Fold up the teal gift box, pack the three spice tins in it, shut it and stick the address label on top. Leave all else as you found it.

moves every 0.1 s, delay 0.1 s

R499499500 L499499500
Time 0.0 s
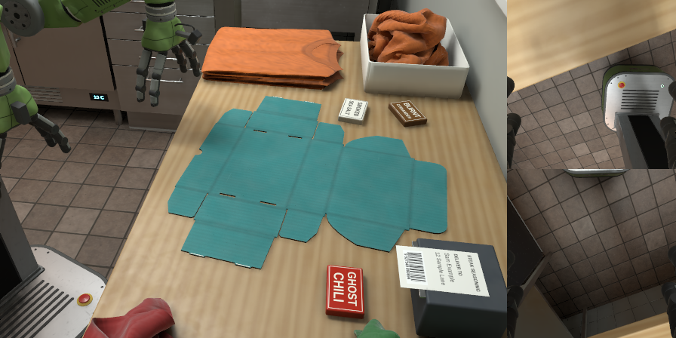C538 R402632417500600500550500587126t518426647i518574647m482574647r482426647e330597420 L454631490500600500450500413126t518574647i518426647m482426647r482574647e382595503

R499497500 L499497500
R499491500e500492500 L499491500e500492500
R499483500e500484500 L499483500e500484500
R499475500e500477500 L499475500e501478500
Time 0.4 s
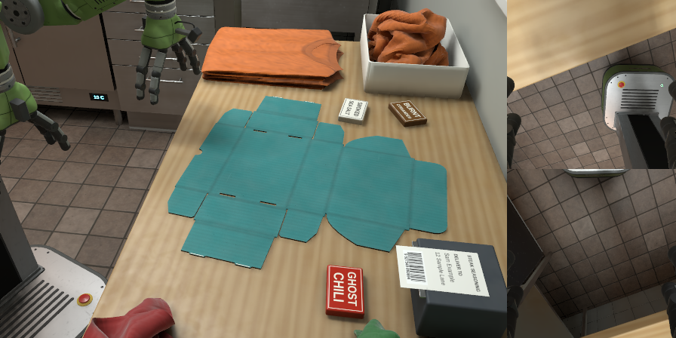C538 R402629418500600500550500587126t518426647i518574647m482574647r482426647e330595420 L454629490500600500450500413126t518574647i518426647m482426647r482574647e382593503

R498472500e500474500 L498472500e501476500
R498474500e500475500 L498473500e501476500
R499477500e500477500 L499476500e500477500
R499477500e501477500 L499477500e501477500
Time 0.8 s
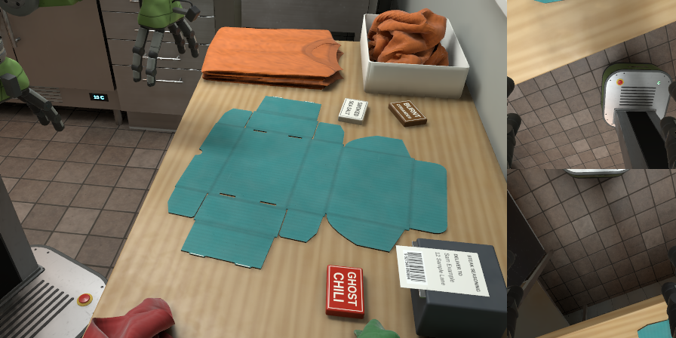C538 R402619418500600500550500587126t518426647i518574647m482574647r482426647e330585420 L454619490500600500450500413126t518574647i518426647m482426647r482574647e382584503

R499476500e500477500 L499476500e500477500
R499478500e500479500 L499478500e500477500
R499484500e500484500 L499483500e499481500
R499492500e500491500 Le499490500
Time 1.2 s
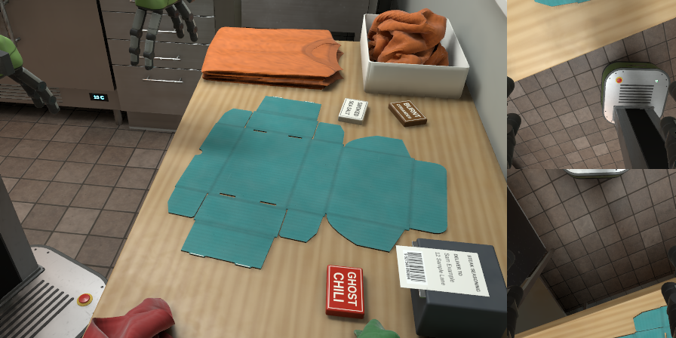C538 R402610417500600500550500587126t518426647i518574647m482574647r482426647e330576420 L454610490500600500450500413126t518574647i518426647m482426647r482574647e382574503

hold
hold
hold
hold
hold
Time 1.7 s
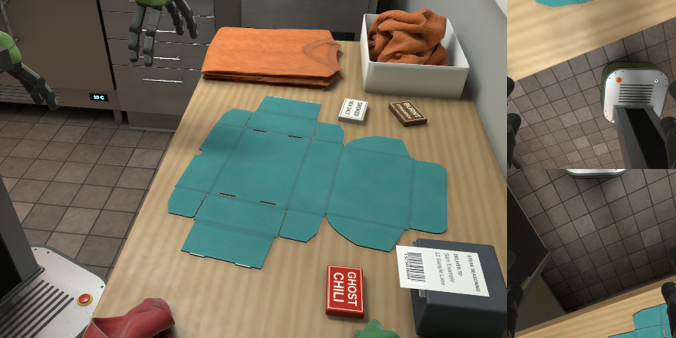C538 R402609417500600500550500587126t518426647i518574647m482574647r482426647e330574420 L454609490500600500450500413126t518574647i518426647m482426647r482574647e382572503

B505502503
B514506509
B525512517
B535517523
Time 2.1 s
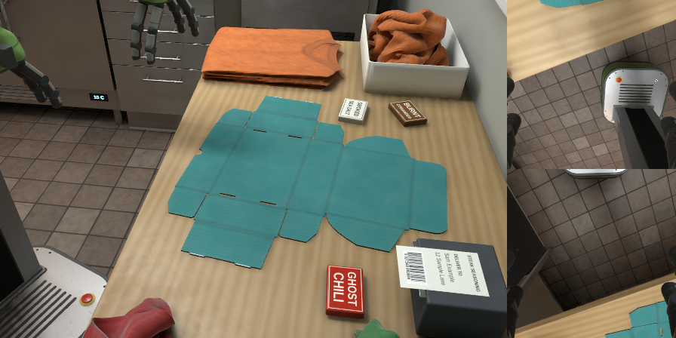C538 R405608418500600500548500587126t518426647i518574647m482574647r482426647e333574420 L455608492501600500451500413126t518574647i518426647m482426647r482574647e384572503

B544521529
B550524533
B554526536
B555527537
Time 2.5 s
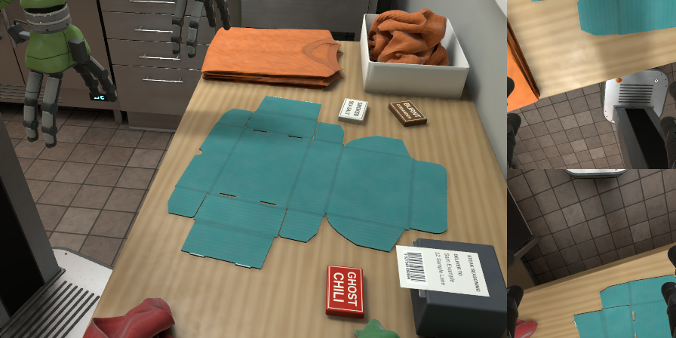C538 R431609424500600500541500591126t518426647i518574647m482574647r482426647e356574420 L475609501500600500459500409126t518574647i518426647m482426647r482574647e400572507

B554526537
B550525534
B545522530
B538518525
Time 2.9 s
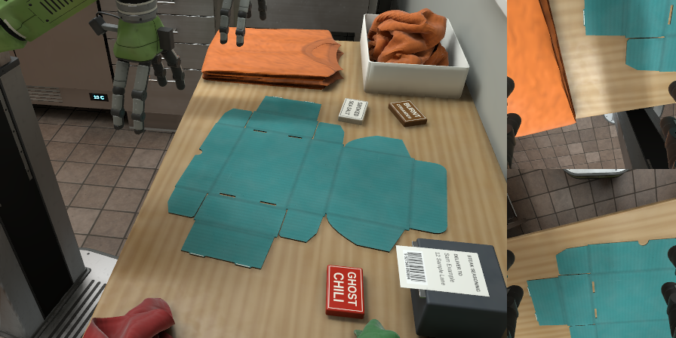C538 R460609434500600500532500595126t518426647i518574647m482574647r482426647e385573422 L496609516500600500468500405126t518574647i518426647m482426647r482574647e420572513

B528513520
B518508512
L495497498
R494498498
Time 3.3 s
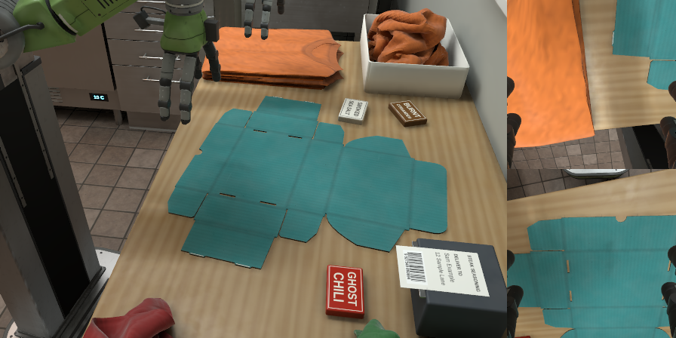C538 R474609441499600500527500596126t518426647i518574647m482574647r482426647e401573425 L506609524500600500473500404126t518574647i518426647m482426647r482574647e431572518

hold
hold
hold
hold
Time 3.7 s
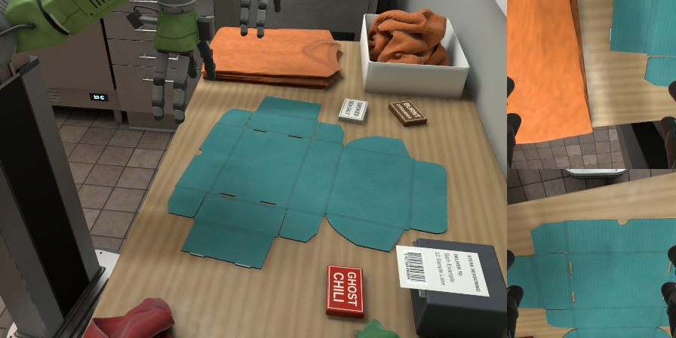C538 R471608440500600500527500596126t518426647i518574647m482574647r482426647e402573425 L504608523500600500473500404126t518574647i518426647m482426647r482574647e432572518

hold
hold
hold
hold
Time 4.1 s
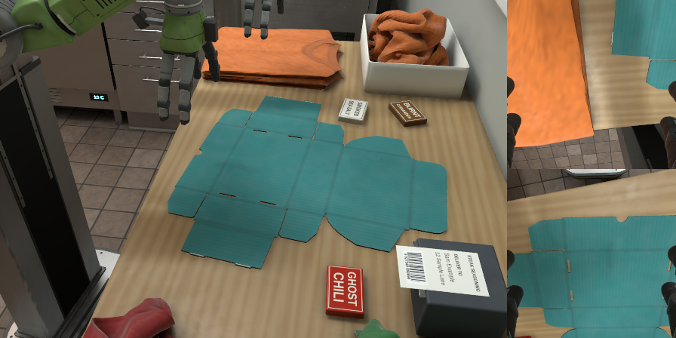C538 R473609440500600500527500596126t518426647i518574647m482574647r482426647e402573425 L505609523500600500473500404126t518574647i518426647m482426647r482574647e432572518

hold
hold
hold
hold
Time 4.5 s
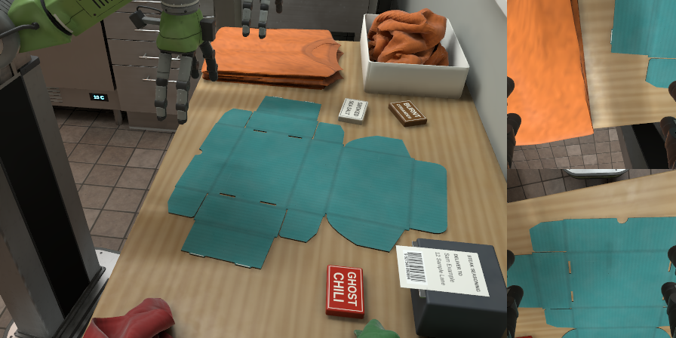C538 R472609440500600500527500596126t518426647i518574647m482574647r482426647e402573425 L505608523500600500473500404126t518574647i518426647m482426647r482574647e432572518

hold
hold
hold
hold
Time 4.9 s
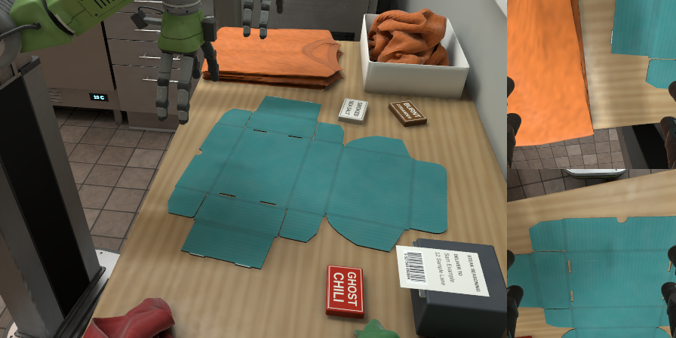C538 R472609440500600500527500596126t518426647i518574647m482574647r482426647e402573425 L505609523500600500473500404126t518574647i518426647m482426647r482574647e432572518

hold
hold
hold
hold
hold
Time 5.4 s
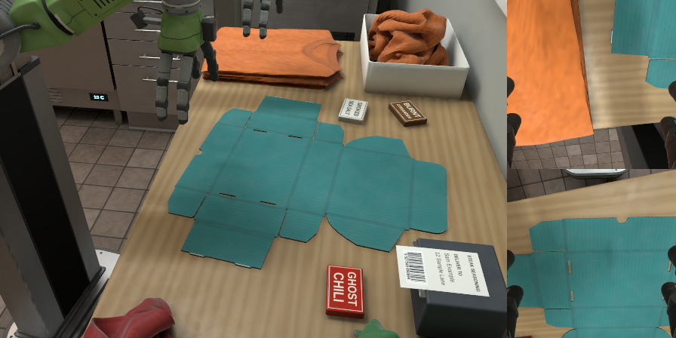C538 R472609440500600500527500596126t518426647i518574647m482574647r482426647e402573425 L505609523500600500473500404126t518574647i518426647m482426647r482574647e432572518

hold
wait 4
R500500498 Lt500499500i500501500m500501500r500499500
R503501492497496498500t500506500i500494500m500494500r500506500 L500501498500503500500t500494500i500506500m500506500r500494500
R507503484493492497500t500512500i500489500m500489500r500511500 L500502497500506500500t500488500i500512500m500512500r500488500
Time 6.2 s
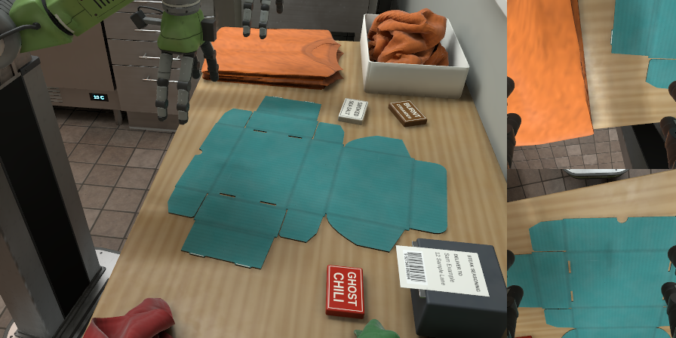C538 R472609440500600500527500596126t518426647i518574647m482574647r482426647e402574425 L505609523500600500473500404126t518574647i518426647m482426647r482574647e432572518

R511506471487486496500t500511500i500489500m500489500r500511500 L500503494500511499500t500489500i500511500m500511500r500489500
R513509459482482495500t500509499i500490499m500490499r500510499 L499504492500515499500t500491500i500511500m500511500r500489500
R514511450478479495500t500506500i500489500m500489500r500511500 L498504490499517499500t500494500i500511500m500511500r500489500
R514510445475477496500t500505500i500489500m500489500r500511500 L498504490499519500500t500495500i500511500m500511500r500489500
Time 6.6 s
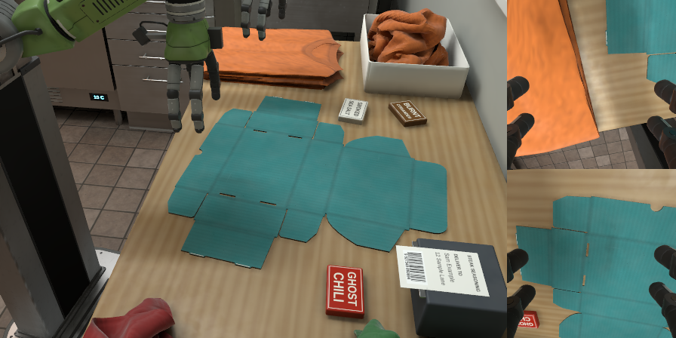C538 R477611429506599485510515598105t518439647i518560647m482560647r482440647e402576425 L505610521501600500460500408104t518560647i518440647m482440647r482560647e432574518

R514507443473477497500t500505500i500488500m500488500r500512500 L498504490500520499500t500495500i500511500m500511500r500489500
R512505443473477499500t500507500i500489498m500489498r500511498 L498503490500520499500t500493500i500511497m500511497r500489497
R511503445472478500500t500508500i500489493m500489493r500511493 L497503489500520499500t500492500i500511493m500511493r500489493
R510500447471479501500t500508500i500488487m500488487r500512487e485519497 L497503490499519499500t500492500i500512487m500512487r500488487e499502499
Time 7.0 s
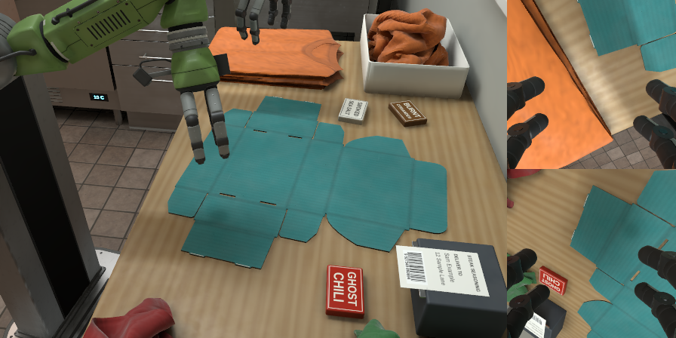C538 R484614405519588456481547586084t518447647i518546646m482546646r482454646e399582423 L505612517501600499436500423083t518553647i518454646m482454646r482546646e432576517

R509496451471479502500t500509497i500488486m500488486r500512486 L497503490499519499500t500491497i500512487m500512487r500488487
R507493454470480504500t500509493i500489491m500489491r500511491 L497503491500519499500t500491493i500511491m500511491r500489491
R506490458469480504500t500509490i500490496m500490496r500510496 L497502491500520498500t500491490i500510496m500510496r500490496
R506488462469481505500t500511487i500494499m500494499r500506499 L497503492499520498500t500489487i500507499m500507499r500493499
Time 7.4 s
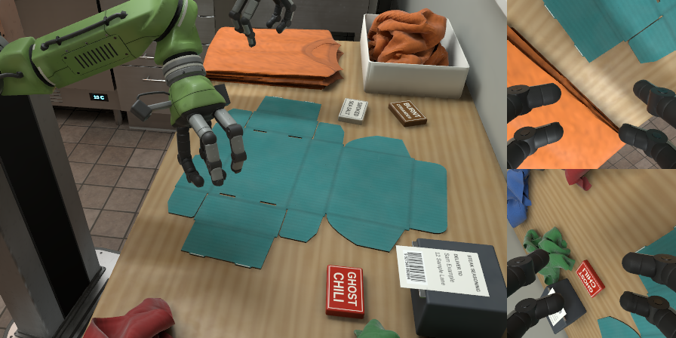C538 R489613384533566433458574552056t518459644i518530632m482530632r482470632e393588422 L504613513502600498418501443055t518541644i518470632m482470632r482530632e431578516

R506485468469481506500t500511491i500495500m500495500r500505500 L497503492499519499500t500490491
R507482474468481507500t500508495e488504500 L497503493499519499500t500492495e497502499
R507482482468480508500t500506499e489501500 L497504493499519498500t500494498e495501500
R508481488468480509500t500505500 L496504494499519498500t500495499e495501500
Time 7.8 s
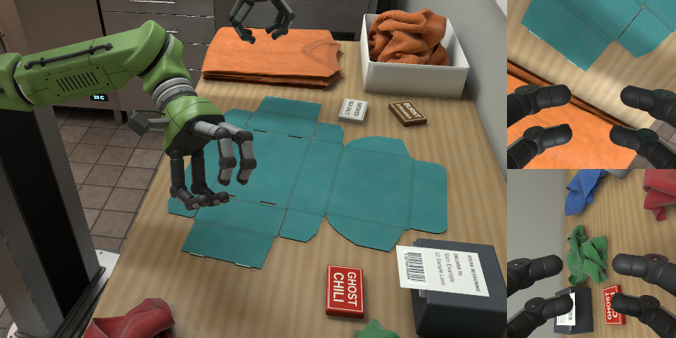C538 R493607370548538421443582505035t518472631i518523631m482523631r482477631e386591422 L504615510504600497405502468036t518528631i518477631m482477631r482523631e430580516

R508482495467480509500t500498500i500496498m500496498r500504498e488502502 L496504494500519499500t500502501i500504498m500504498r500496498e496501500
R510481502467480510500t500502500i500500499m500500499r500500499 L497504495500519499500t500498500i500501500m500501500r500499500e497501500
R512484510468480511500i500501500m500501500r500499500e491500502 L497504495499518498500e497503500
R512487515468479512500 L497505495499518498500i500498501m500498501r500502501e496503500
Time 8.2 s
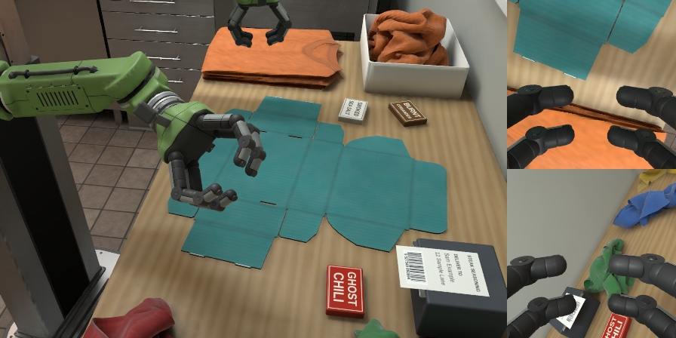C538 R497598368567511426438564454031t518474631i518521630m482521630r482479630e379591423 L503617507504600495400504495031t518526631i518479630m482479630r482521630e428581516

R513491522469479512500e492499503 L497505495499519499500i500499500m500499500r500501500e496502500
R513495526469479513500 L496505496499519499500e497503500
R514499531469478514500 L496506496499518499500e497503500
R514504534469478514500e496500503 L497506496499518498500e496502500
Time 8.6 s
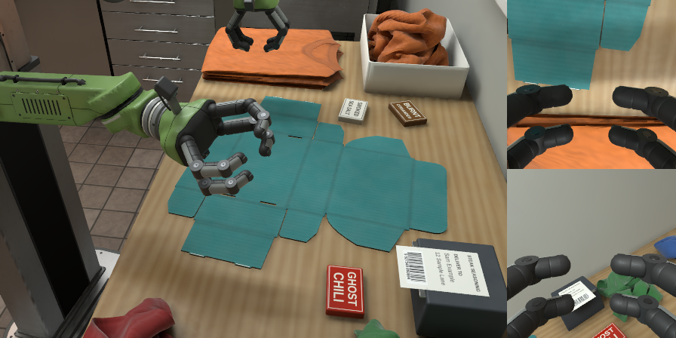C538 R504594377585496447449525417030t518477631i518523630m482523630r482477630e375591424 L502619505505600492403506521029t518523631i518477631m482477631r482523631e426582516

R513508536469478514500 L497506496499518498500
R511514537470478515500 L497507497499518499500
R508517537470477516500e502499502 L497508497500518499500
R507520537471477516500e504493501 L497508497500518499500
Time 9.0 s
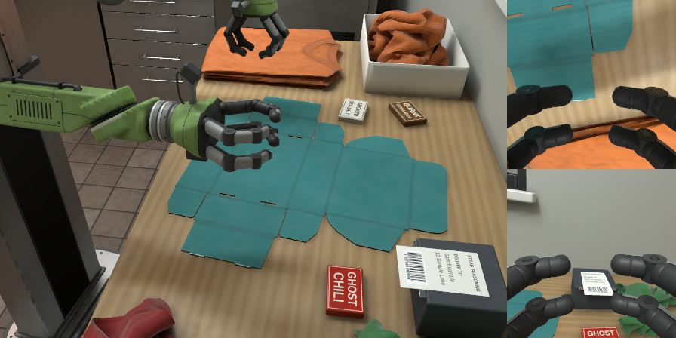C538 R509598392597498477477477405030t518477631i518523630m482523630r482477630e374592425 L501622503504599490411509545029t518523631i518477630m482477630r482523630e425583516

R504523537471476516500e506492500 L496508496499518499500
R500527534471476516500e508495499 L496509496499518499500
R497527531471476515500e509496498 L496508496499518498500
R494528528472476515500e510496497 L496509496499518499500
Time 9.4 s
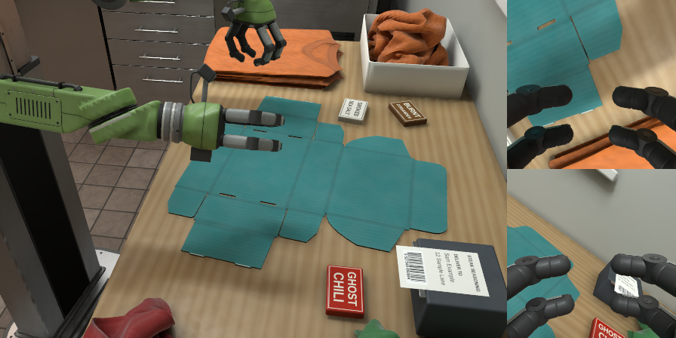C538 R511608407598517506515439422030t518477631i518523630m482523630r482477630e376589425 L500625502503599488426510567029t518523631i518477630m482477630r482523630e425586516

R491528525472475515500e511495497 L496509496499518499500
R488527521473475515500 L496509496500518499500
R485526517474474514500 L496510495500518499500
R483524514474474514500 L495510495500518499500
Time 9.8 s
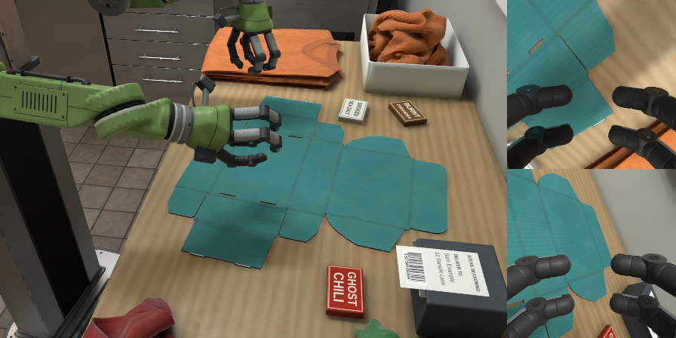C538 R508621418587542526550422462030t518477631i518523630m482523630r482477630e380588424 L499629500501599487446512583029t518523631i518477630m482477630r482523630e424589516

R480521510474473513500 L495510495499519499500
R477520508475472513500 L495509495499519498500
R475518504477471513500 L495509495499518498500
R474515501477471512500 L495510494500518499500
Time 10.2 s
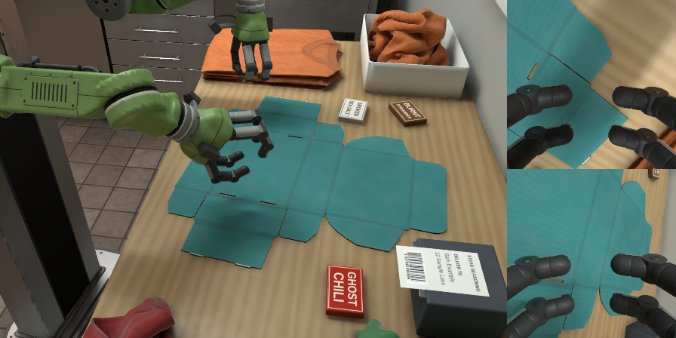C538 R499631423565568535568428513030t518477631i518523630m482523630r482477630e384586423 L497633498500599486470513594029t518523631i518477630m482477630r482523630e424592516

R472512496478470512500 L495510494500519499500e500509499
R470511493479470512500 L495509494500519499500
R468509488480469513500 L494509494499519498500
R467508486481469513500 L494508494499519498500
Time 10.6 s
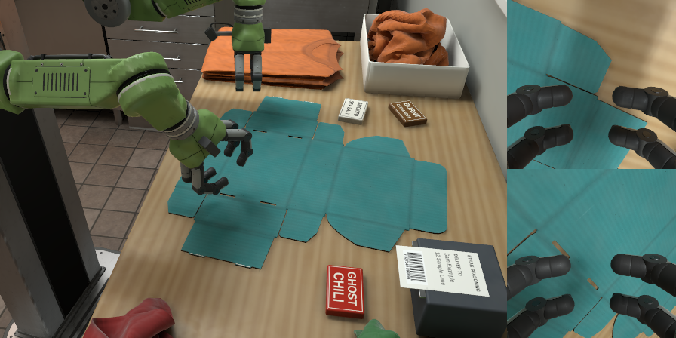C538 R488638421538587531562451561030t518477631i518523630m482523630r482477630e389585421 L495638495497599486496513599029t518523631i518477630m482477630r482523630e423595515

R467507483483471513500 L494507494500517498500
R470505483486475512500 L495506494500515499500
R476503485490481510500 L496504495500511499500
R483503489493488507500 L497503497499508499500
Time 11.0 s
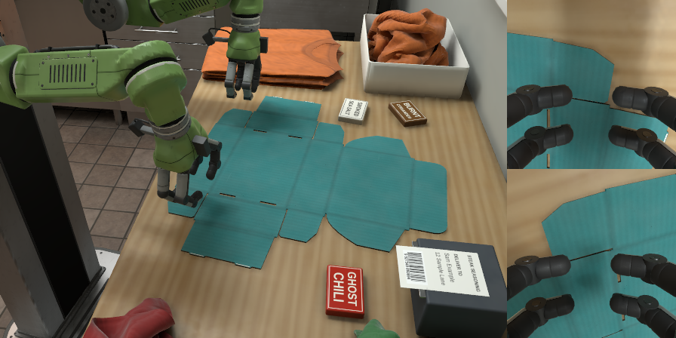C538 R474641414512597519537478590030t518477631i518523630m482523630r482477630e392583421 L494641493496599487521514597029t518523631i518477630m482477630r482523630e422597515

R491501495496494504500
R496500499
hold
hold
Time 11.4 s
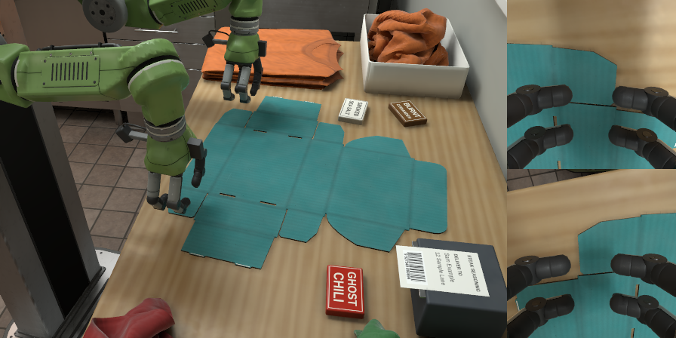C538 R469642411504599513528486595030t518477631i518523630m482523630r482477630e392583421 L493642492496599486528514595029t518523631i518477630m482477630r482523630e422598515

R499500501
hold
R498500501 L498499500
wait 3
R498513503 L497513503
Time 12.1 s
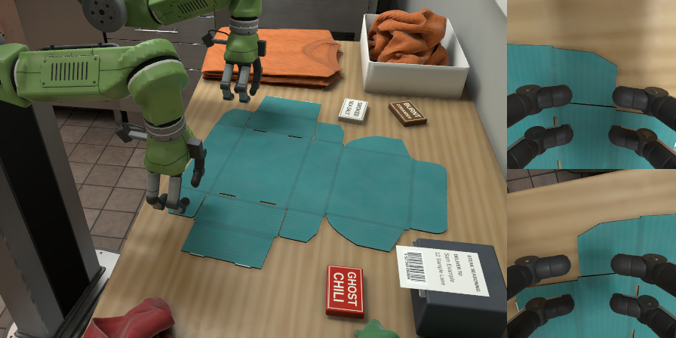C538 R469642411504599513528486595030t518477631i518523630m482523630r482477630e392583421 L493642492496599486528514595029t518523631i518477630m482477630r482523630e422598515

R497525504 L495525504501500500500e492505502
R496527504500499499500 L494528504
R497520503 L495521502
R498514502 L497514501
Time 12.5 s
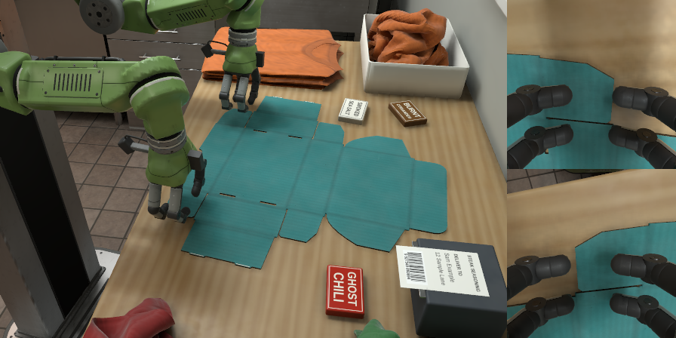C538 R469650412504599514527486595030t518477631i518523630m482523630r482477630e391586421 L492650493496599487528514595029t518523631i518477630m482477630r482523630e419599516

R499509501 L498509500
R499505500
R499503501 L499503500
Lr500501501
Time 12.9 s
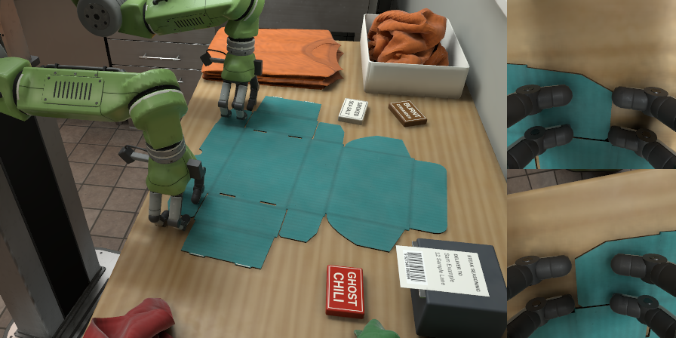C538 R468653413504599513527486595029t518478630i518523630m482523630r482478630e391587421 L491653493496599487528513595029t518522630i518477630m482477630r482522630e418600516

hold
Rt500499501 Lt500501502r500502502
R499501502r500499501 L499501499
R500500503 L498500497
R501500505 L498500496t500501502r500502502
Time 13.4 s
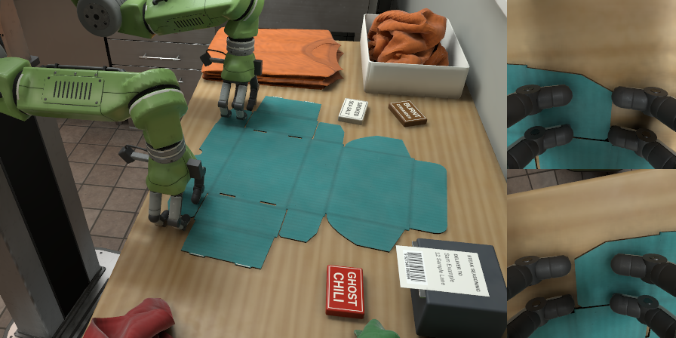C538 R468653413504599513527486595029t518477630i518523630m482523630r482477630e391587421 L491653493497599488528513595029t518523630i518477630m482477630r482522630e418600516

R501500506t500499501r500499501 L498500495
R500500505 L498501495
R500500505 L497501495
R500500504t500502501r500502500 L498501496
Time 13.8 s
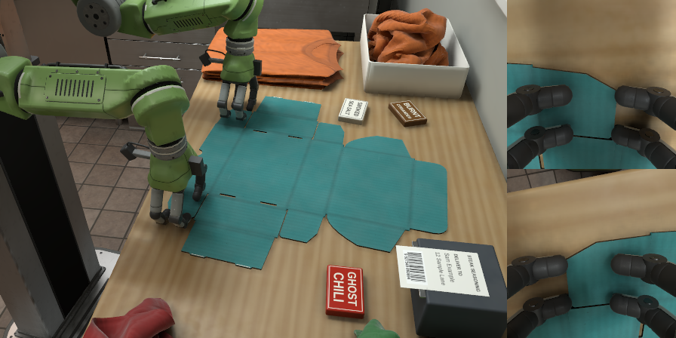C538 R469653414504599513527486595032t518475631i518523630m482523630r482475631e391587421 L491653492497599488528513595032t518525632i518477630m482477630r482525632e418600516

R500500503t500503500 L498501496t500497500r500497500
R500498503499500501500t500505500r500504499 L498499497500500500500t500496499r500496499
R500496503498501501500t500505499r500505499 L498497497501500500500t500495499
R500493503497501501500t500505497i500497499m500497499r500505497 L498494496503500499500t500494498r500495498
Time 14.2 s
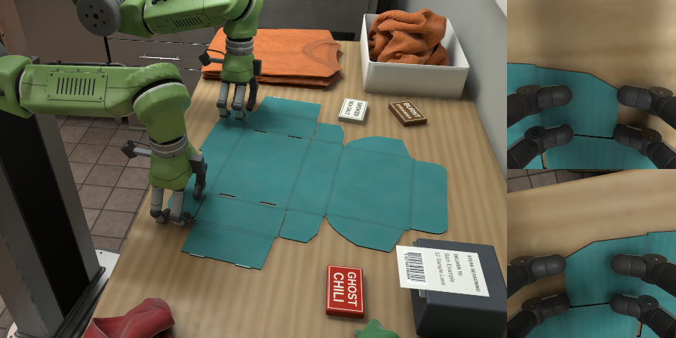C538 R469652415503599511527488596034t518473633i518523630m482523630r482474632e391587421 L490652491497599489528512595033t518527633i518477630m482477630r482527632e418600516

R500491504496500501500t500507496i500494498m500494498r500508496 L498491496504500499500t500493497r500494498
R501489506494500501500 L497489495506500498500t500492497r500493498
R501488508493500502500 L497488493507500498500t500492496r500493497
R502487509492500502500 L496487491508500498500t500491496r500492497
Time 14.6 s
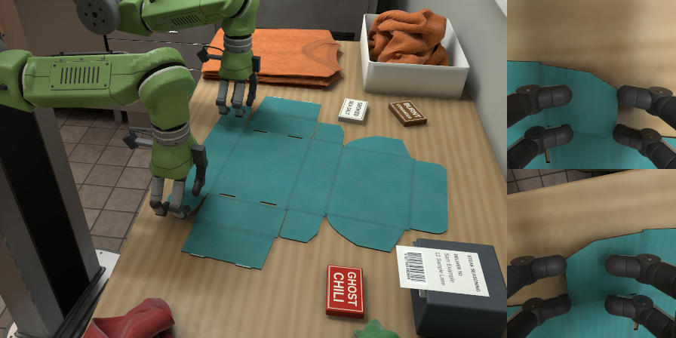C538 R469649415502600504528496596028t518474631i518518629m482518629r482475631e391586421 L490649491499600497528504596033t518527633i518477630m482477630r482526632e418599516

R502487511492500503500t500505498i500501500m500501500r500505498 L496487489508500498500
R503488512492500503500t500504499i500502501m500502501r500504499 L496489487508500497500t500494497i500501500m500501500r500494498
R503490513492500503500t500503499i500503501m500503501r500503500 L495491486508500497500i500504499m500504499r500494498
R503492513492500502500r500503500 L495492485508500498500i500506498m500506498r500493498
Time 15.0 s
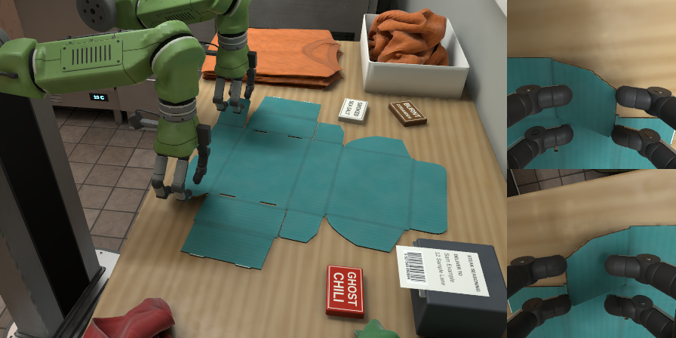C538 R470643418498600491527509596028t518474631i518518629m482518629r482475631e394583422 L490643489503600509528490596031t518525631i518478630m482478630r482525631e420597514

R503493513493500502500t500503499i500502501m500502501r500502500 L495494486507500499500r500494498
R503496511495500502500i500502501m500502501 L496497488505500499500t500496499
R502498508497500501500t500503499 L497499492503500499500i500499500m500499500
R500497502501500500500 L498499497499500501500t500498500r500497500
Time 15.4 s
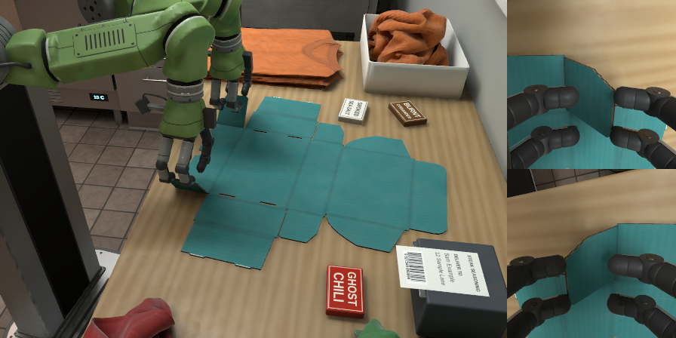C538 R471640421495598481527519594031t518474631i518521630m482521630r482474631e397581423 L489640485506598519527480594025t518524630i518483629m482483629r482523629e421595512

R499496498505500499500e495502498 L500497502495500502500t500499501i500497501m500497501r500499501
R497495493508500498500i500500499m500500499r500503499e491506497 L501496507491500503500t500500501e499499502
R495494489510500497500t500501500i500502500m500502500r500501500e489505496 L502494511489500503500i500496502m500496502r500501501
R494496486513501496500e488504496 L502496514487500504500e498498504
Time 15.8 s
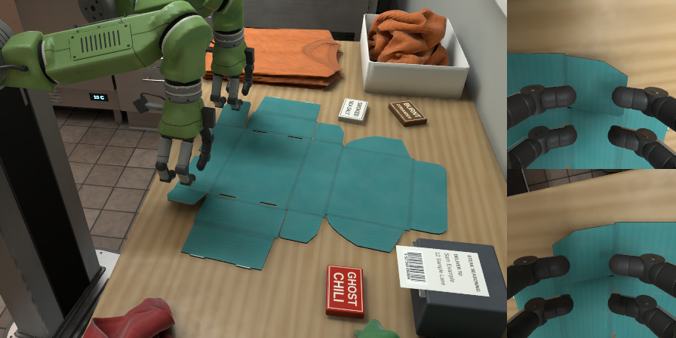C538 R471639420497599489527512596029t518477630i518521630m482521630r482477630e396582422 L489639486503599511528489595026t518523630i518480630m482480630r482522630e421595513

R494500485515501495500 L503500516485500504500
R494505486515500495500 L504504514485500504500
R496506488512500496500 L503506512488500503500i500499500m500499500
R498505493507500498500 L502505507493500502500
